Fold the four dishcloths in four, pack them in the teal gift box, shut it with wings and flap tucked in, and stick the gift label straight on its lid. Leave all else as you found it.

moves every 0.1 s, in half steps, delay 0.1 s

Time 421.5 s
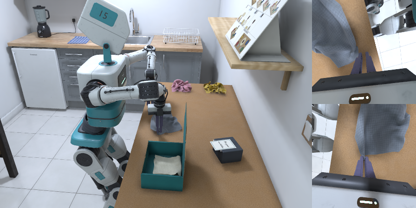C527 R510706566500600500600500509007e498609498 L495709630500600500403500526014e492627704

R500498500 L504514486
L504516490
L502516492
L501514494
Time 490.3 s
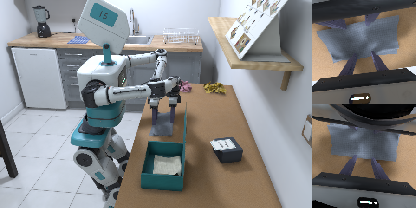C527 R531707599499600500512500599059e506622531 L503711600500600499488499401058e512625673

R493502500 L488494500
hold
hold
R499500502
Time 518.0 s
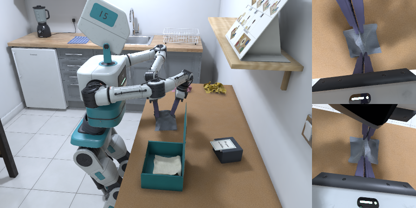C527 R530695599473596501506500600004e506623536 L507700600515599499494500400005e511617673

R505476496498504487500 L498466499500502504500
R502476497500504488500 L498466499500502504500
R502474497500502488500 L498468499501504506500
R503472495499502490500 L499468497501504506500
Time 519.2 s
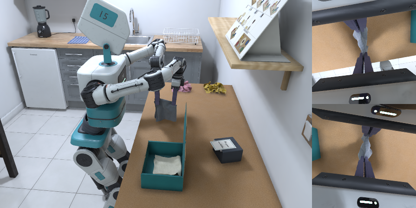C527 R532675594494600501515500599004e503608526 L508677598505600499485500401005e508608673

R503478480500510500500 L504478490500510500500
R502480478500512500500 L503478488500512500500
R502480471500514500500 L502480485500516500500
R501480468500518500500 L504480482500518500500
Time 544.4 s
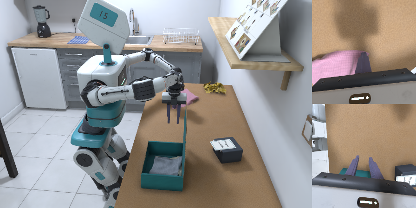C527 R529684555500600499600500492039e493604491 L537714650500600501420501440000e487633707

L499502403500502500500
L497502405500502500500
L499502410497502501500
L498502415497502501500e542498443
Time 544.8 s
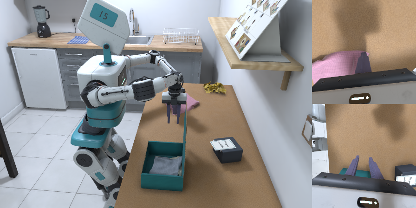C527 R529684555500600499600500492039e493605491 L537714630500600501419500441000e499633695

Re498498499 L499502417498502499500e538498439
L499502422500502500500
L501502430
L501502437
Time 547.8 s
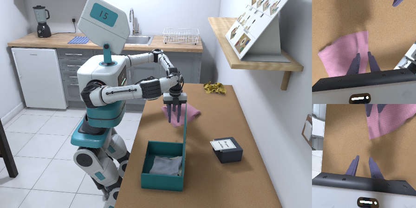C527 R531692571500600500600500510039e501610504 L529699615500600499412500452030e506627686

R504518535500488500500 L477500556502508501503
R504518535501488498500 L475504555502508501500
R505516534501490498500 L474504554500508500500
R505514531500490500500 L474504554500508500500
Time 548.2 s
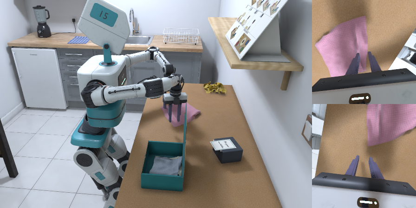C527 R532696579500600500598500519039e503612512 L523699627500600500409500458033e497627698

R503516530500490500500 L475506553502506501504
R504514528500490500500 L474508550502506501500
R503512525500492500500 L476506546500506500500
R503510523501494498500 L479506541500506500500
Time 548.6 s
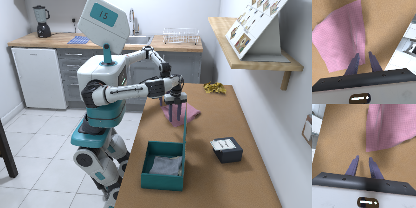C527 R533699585500600500597500526039e505615518 L518700639500600500407500463037e487628707

R503510518501494498500 L482506533502506501503
R503508511 L485506524
R502506508500496500500 L490504517
L495502511
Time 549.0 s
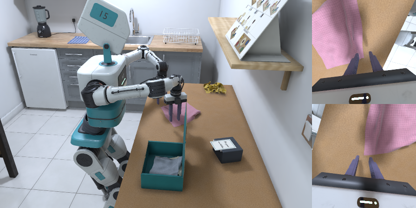C527 R534701589500600500595500530039e506617522 L514701646500600500406500467040e479629713

R501500503
L500500500
hold
L502500501500502500503
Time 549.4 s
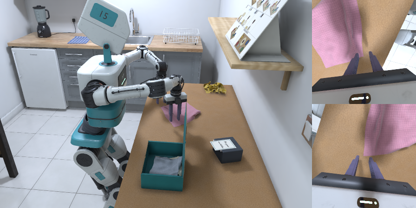C527 R534701590500600500595500531039e506617523 L513701648500600500406500467040e478629714

L514508511
L527516521500504500505
L530518523
L527518521500504500503
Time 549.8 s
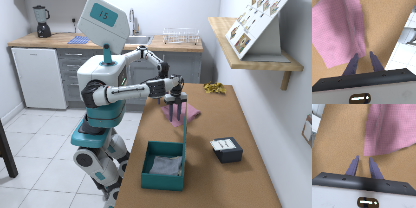C527 R534701590500600500595500531039e506617523 L517704651500600500405500469045e477630714

L518518516
L513518510
L507520504
L502524501
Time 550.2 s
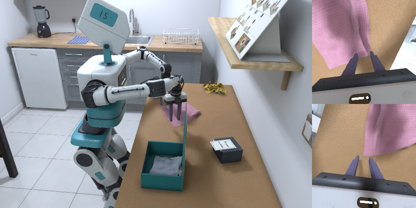C527 R534701590500600500595500531039e506617523 L521708654500600500405500470048e477631714

L500524500
L501522498
L500518500
L500514500
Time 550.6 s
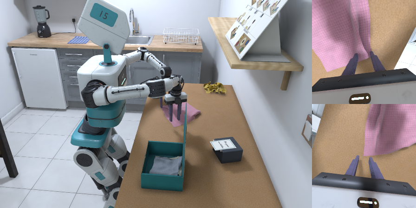C527 R534701590500600500595500531039e506617523 L521713654500600500405500470048e478633714

hold
L500502500498500499507
hold
hold
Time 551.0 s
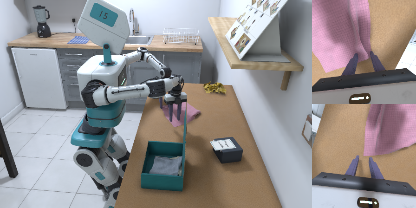C527 R534701590500600500595500531039e506617523 L521714654500600500405500470048e477633714

hold
L498502499502500501506
L497502498
L494502499500500500507
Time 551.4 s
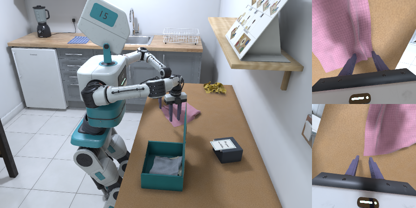C527 R534701590500600500595500531039e506617523 L521714654500600500405500470061e478633714

L492502498
L492502498500500500507
L491502499e500494500
Re499494502 L489502498500500500507
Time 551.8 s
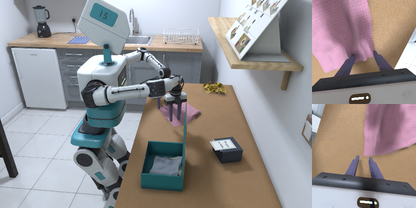C527 R534701590500600500595500531039e506617523 L519714653500600500405500470074e477633714

L488502497
L489502498500500500507
L491502499
L492502498500500500506
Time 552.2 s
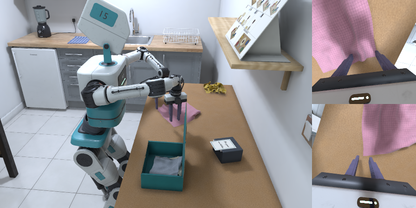C527 R534701590500600500595500531039e505616523 L517714653500600500405500470088e477632714

L492502498
L492502498500502500507
hold
L496502500
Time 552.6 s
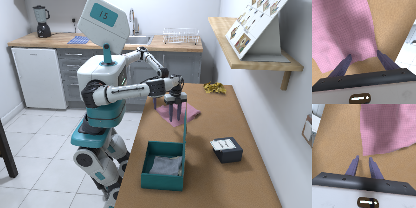C527 R534701590500600500595500531039e505616523 L516714652500600500404500471101e476632714

hold
L497502501500500500497
L497494501
L496482500
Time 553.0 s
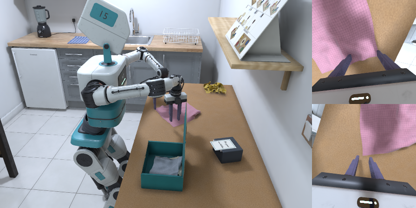C527 R534701590500600500595500531039e505616523 L516714652500600500404500471101e476632715

L497474498
L497474498500500500491
L494480499
L493488500502498501490
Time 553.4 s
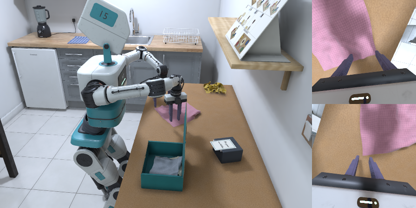C527 R534701590500600500595500531039e505616523 L515709652500600500404500471089e475631715

L492490498
L490492496500500500490
L488494497
L488494497499498502491
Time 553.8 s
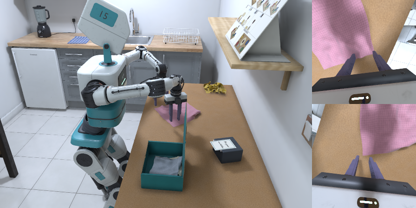C527 R534701590500600500595500531039e505616523 L513707651500600500405500470069e475631715

L486494496
L484496495500498500490
L483496497
L482496496500498500490
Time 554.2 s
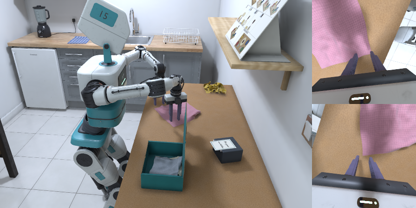C527 R534701590500600500595500531039e505616523 L510705650500600500405500469050e474631716

L482498496
L482500496500498500500
L488500497
hold
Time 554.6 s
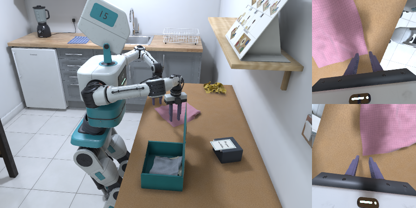C527 R534701590500600500595500531039e505616523 L506705650500600500405500467040e472631716

hold
hold
R500510504500496500500 L500506500500496500500
R501520510500490500500 L500512500500492500500
R502528513500486500500 L501516498500490500500
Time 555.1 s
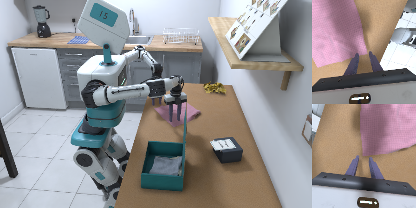C527 R534703591500600500594500533039e506617523 L505706649500600500406500466040e472631717

R501530514500484500500 L501516498500488500500
R500530512500488500500 L501516498500490500500
R500526507500492500500 L500518500500494500500
R501522503500494500500 L500516500500496500500
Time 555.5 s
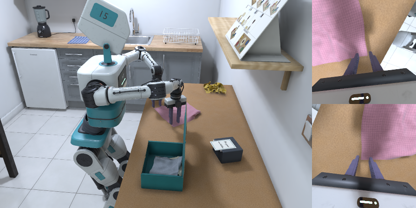C527 R534709594500600500591500542039e506621527 L506709649500600500409500459040e473632716

R501518503 L500516500
R500514500 L500516500
R500514500 L500514500
R500510500 L500510500
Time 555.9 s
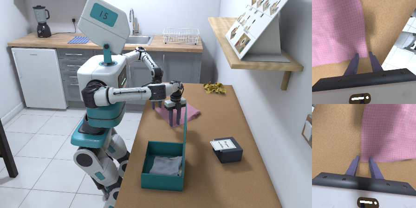C527 R534713594500600500590500544039e507624528 L506713649500600500410500457040e473633716

R500506500 L500506500
L500504500
R500504500
hold
R500504500500500500497 L500504500499500502497
hold
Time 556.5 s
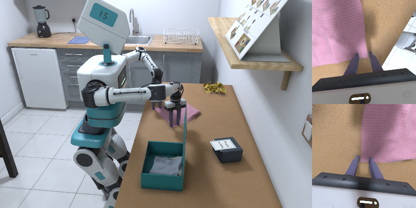C527 R534714594500600500590500544039e507625528 L506714649500600500410501457040e474633716

hold
L500504500500500500494
R498504499
L498504499499500502497
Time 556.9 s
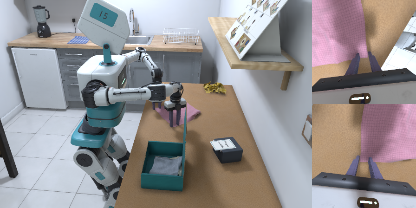C527 R534714594501600500590499544036e507625527 L506714649501600500410501457034e474633716

hold
R498504499499500502497
R498504499499500502494 L498504499499502502497
hold
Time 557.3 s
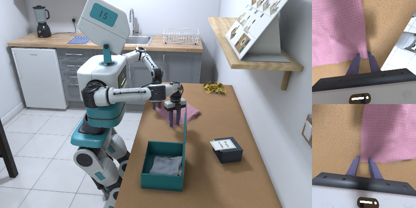C527 R534714594501600500590499544036e507625527 L506714649501600500410501457031e474633716

hold
hold
R498504499501500503497 L498504499499500502497
L498504499499500502508
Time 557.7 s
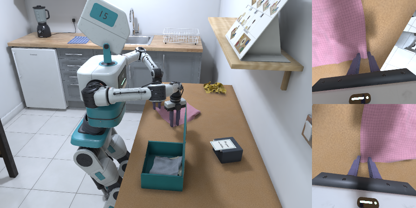C527 R534714594501600500590499544030e507625527 L506714649500600500409501458029e473633716

R498504499499500502497
hold
hold
R498504499499500502497 L498504499500500500497
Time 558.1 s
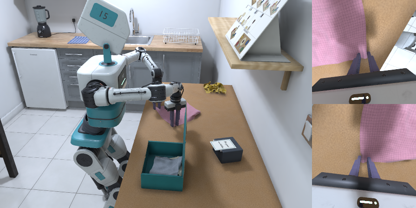C527 R534714594500600500590500544025e507625527 L506714649500600500409500458027e473633716

hold
L498504499499500502500
hold
L498504499499500502497
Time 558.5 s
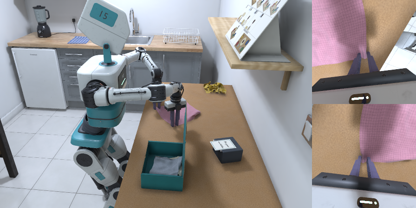C527 R534714594500600500590500544022e507625527 L506714649501600500409501457024e473633716

hold
R498504499500500500497 L498504499499500502497
R498504499500500500508
hold
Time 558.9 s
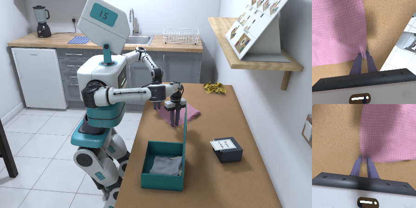C527 R534714594500600500590499544022e507625527 L506714649501600500410501457019e473633716

hold
R498504499499500502497 L497504501499500502497
L497504501499500502496
hold
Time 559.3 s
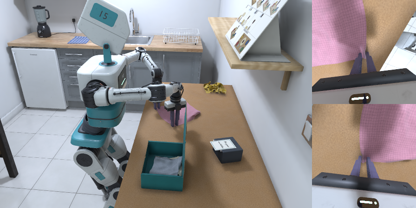C527 R534714594501600500590499544020e507625527 L506714649501600500410500457016e473633716

hold
hold
hold
R498504499499500502497 L497504501502500501497
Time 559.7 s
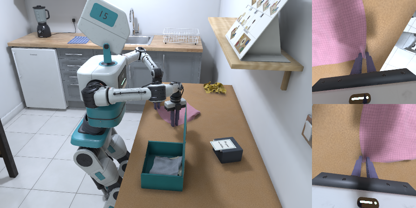C527 R534714594500600500590499544017e507625527 L506714649501600500410500457015e473633716

L497504501502500501496
hold
L497504498499500502500
R498504499500500500497 L498504499499500502497
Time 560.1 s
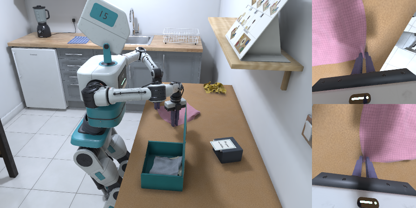C527 R535714594500600500590500544014e507625527 L506714649501600500410501457011e474633716

R498504499500500500497 L497504501499500502509
R498504499499500502497 L497504501
hold
R498504499499500502504
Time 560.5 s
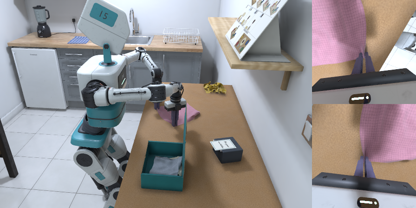C527 R534714594500600500590500544007e507625527 L506714649500600500410500457010e473633716

hold
R498504499500500500497 L500504500500500500497
hold
R498504499499500502497
R500504500499500502500
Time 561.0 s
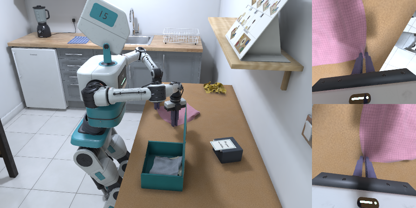C527 R534714594500600500590499544011e507625527 L506714649501600500410501457010e473633716

hold
hold
R500504500500500500495 L499504502501500503495
hold
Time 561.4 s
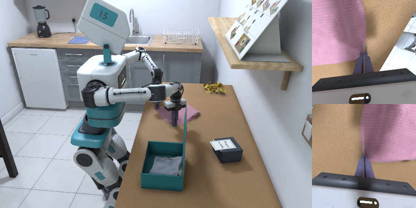C527 R534714594500600500590500544004e507625527 L506714649501600500410501457003e473633716

L500502500
hold
hold
hold
Re500494504
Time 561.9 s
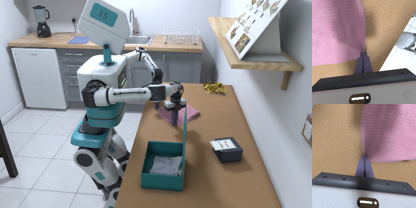C527 R534714594500600500590500544003e507625527 L506714649500600500410500457003e474633716

hold
R500502500
hold
hold
R499494497500498500500 L502492501500498500500
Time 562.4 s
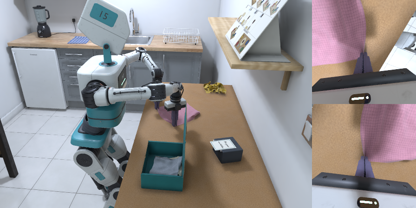C527 R534714594500600500590500544003e506624528 L506714649500600500410500457003e474634716

R499484497 L504482500500496500500
R499470497500502500500 L507472500
R498462496500504500500 L510464499500502500500e502484501
R497460493499504502500e499482494 L509460496500506500500e503480499
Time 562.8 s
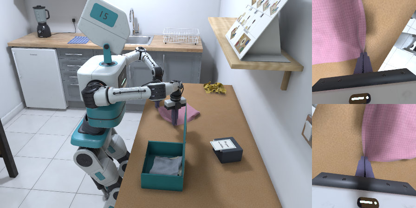C527 R534710593500600500590500544003e506622526 L507710649500600500410500456003e474633716

R495458492499506502500e496478491 L507458497500508500500
R491454492500508500500e494468487 L505456496500508500500
R486450492500508500500 L502450497500508500500
R480448487499510502500 L500446496500510500500
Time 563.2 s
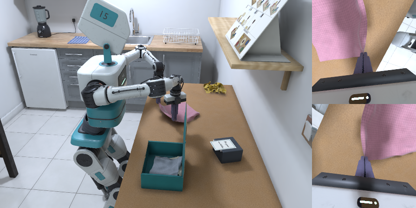C527 R533701592500600500592500540003e505616524 L508701648500600500408500460003e474629715

R476442485499512502500 L499442494499510502500
R469436486500512500500 L495438492501512503500
R466436484500514500500 L494436491502514501500
R463436484499514502500e482456475 L492434490500514500500
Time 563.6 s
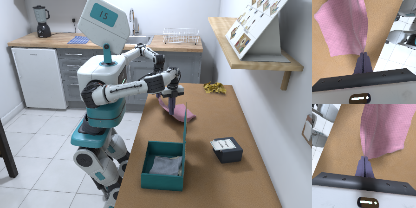C527 R528688589500600500595500532003e503609519 L508688647500600500405500468003e475625715

R461434483499514502500e480454476 L490436489500514500500
R459436482499514502500e478458475 L488438488500514500500
R459440482499514502500e480464476 L488440488500514500500
R461446483499514502500e479466477 L488446488500512500500
